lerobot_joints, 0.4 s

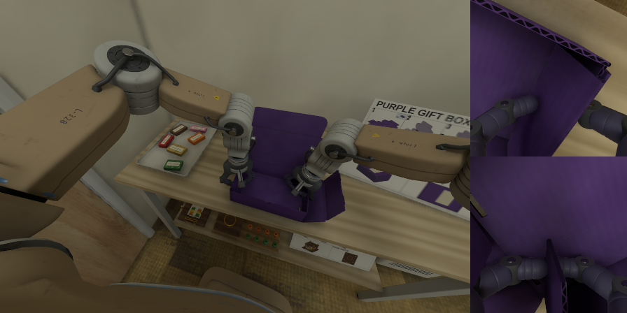R joints 96 2 -113 69 -61 4 98, 487 -77 3, 17 9 -98, 46 87 17, 0, tips 0 -8 126, 0 7 129. L joints 106 7 -118 90 -65 9 111, 424 129 36, 8 2 -100, -47 88 -2, 21, tips 0 20 139, 0 -17 139. Torso joints 427. Base. Head 19 45. Camera 104 27 519, 66 23 -71, 33 -94 0
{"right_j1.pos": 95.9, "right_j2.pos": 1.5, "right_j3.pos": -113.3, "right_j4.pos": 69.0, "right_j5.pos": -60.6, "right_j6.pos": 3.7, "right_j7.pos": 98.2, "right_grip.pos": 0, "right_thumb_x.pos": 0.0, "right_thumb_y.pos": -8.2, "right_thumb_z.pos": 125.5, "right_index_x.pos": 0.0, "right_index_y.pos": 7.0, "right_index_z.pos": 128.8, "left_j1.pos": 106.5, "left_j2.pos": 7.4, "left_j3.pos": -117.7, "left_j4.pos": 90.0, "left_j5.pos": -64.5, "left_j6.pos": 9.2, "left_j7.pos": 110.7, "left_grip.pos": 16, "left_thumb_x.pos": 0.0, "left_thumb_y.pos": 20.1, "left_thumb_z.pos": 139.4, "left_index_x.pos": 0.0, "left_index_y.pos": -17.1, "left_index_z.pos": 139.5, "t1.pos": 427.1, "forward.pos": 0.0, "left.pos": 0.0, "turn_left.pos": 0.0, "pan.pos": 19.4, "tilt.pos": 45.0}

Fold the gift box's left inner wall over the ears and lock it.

{"right_j1.pos": 94.8, "right_j2.pos": 1.5, "right_j3.pos": -113.7, "right_j4.pos": 68.9, "right_j5.pos": -60.1, "right_j6.pos": 3.0, "right_j7.pos": 98.4, "right_grip.pos": 9, "right_thumb_x.pos": 0.0, "right_thumb_y.pos": -18.0, "right_thumb_z.pos": 127.8, "right_index_x.pos": 0.0, "right_index_y.pos": 16.5, "right_index_z.pos": 129.8, "left_j1.pos": 107.1, "left_j2.pos": 7.4, "left_j3.pos": -119.4, "left_j4.pos": 94.9, "left_j5.pos": -62.5, "left_j6.pos": 2.5, "left_j7.pos": 104.4, "left_grip.pos": 16, "left_thumb_x.pos": 0.0, "left_thumb_y.pos": 33.1, "left_thumb_z.pos": 141.7, "left_index_x.pos": 0.0, "left_index_y.pos": -0.2, "left_index_z.pos": 125.5, "t1.pos": 426.7, "forward.pos": 0.0, "left.pos": 0.0, "turn_left.pos": 0.0, "pan.pos": 19.2, "tilt.pos": 45.0}
